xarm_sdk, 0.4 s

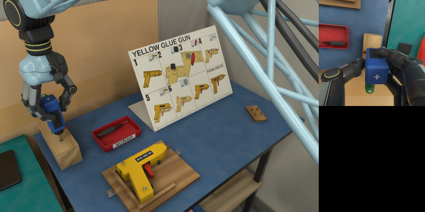R 886 55 946, 0 6 -100, 4 100 6, 36, tips 0 -24 175, 30 19 177, 0 35 179, -30 18 176. Camera 233 230 1407, 59 -53 -60, -67 -74 -1
arm.set_servo_cartesian([886.2, 55.0, 946.3, 176.7, -0.1, 177.7])
arm.set_gripper_position(199)
arm.move_thumb(0.0, -24.4, 175.3)
arm.move_index(30.3, 19.3, 176.8)
arm.move_middle(0.0, 34.6, 178.8)
arm.move_ring(-30.3, 17.5, 176.2)

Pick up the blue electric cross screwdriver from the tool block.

arm.set_servo_cartesian([876.9, 49.9, 1025.9, 176.7, 0.0, 177.7])
arm.set_gripper_position(117)
arm.move_thumb(0.0, -3.7, 167.3)
arm.move_index(30.3, 15.3, 175.5)
arm.move_middle(0.0, 12.0, 172.8)
arm.move_ring(-30.3, 16.1, 175.9)
